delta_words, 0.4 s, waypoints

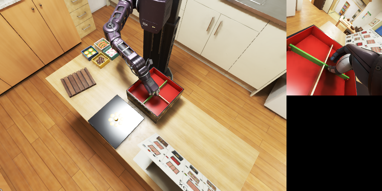R 73 760 421, 10 99 1, 66 -6 -75, 17, tips 13 25 104, 20 54 106, 5 54 105, -8 35 54, -18 33 49. Base. Camera 879, 1 89 46, 100 -2 0

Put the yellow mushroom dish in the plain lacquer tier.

R up 26 tipaway 0 close 1t500500500i500500500m500500501r499499502l500500500 B500500500
